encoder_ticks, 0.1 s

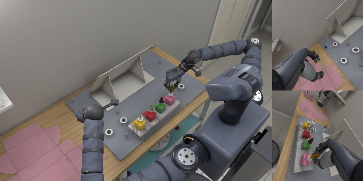R joints 113 62 -110 126 100 -47 -2, 432 -149 1036, 0 0 -100, 46 89 0, 12, tips 16 34 124, 23 61 125, 6 59 126, -10 42 56, -22 41 51. L joints 98 80 -78 117 81 -76 33, 491 350 1113, 0 0 -100, -100 10 0, 40, tips 15 -20 125, 24 -74 125, 7 -74 125, -10 -41 66, -22 -39 60. Torso joints 698. Base. Camera -85 600 1985, 50 -45 -74, -67 -74 1
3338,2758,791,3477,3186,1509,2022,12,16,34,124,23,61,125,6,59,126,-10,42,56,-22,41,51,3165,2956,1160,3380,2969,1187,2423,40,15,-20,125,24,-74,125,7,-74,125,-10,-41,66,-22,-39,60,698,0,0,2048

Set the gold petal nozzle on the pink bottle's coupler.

3319,2755,793,3469,3203,1516,1978,0,16,48,120,23,53,123,5,52,123,-11,42,56,-22,41,51,3165,2957,1160,3380,2969,1187,2423,40,15,-20,125,24,-74,125,6,-74,125,-10,-40,65,-21,-39,59,698,0,0,2048
